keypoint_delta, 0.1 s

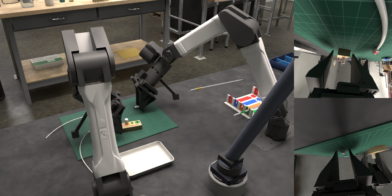R -30 568 915, -67 71 -23, 32 0 -95, 34. L -104 564 768, 70 68 20, -28 0 96, 54. Camera 581, 0 51 86, 100 1 0

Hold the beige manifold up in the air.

R500500500502500496499500504 L500500500501500496499500504
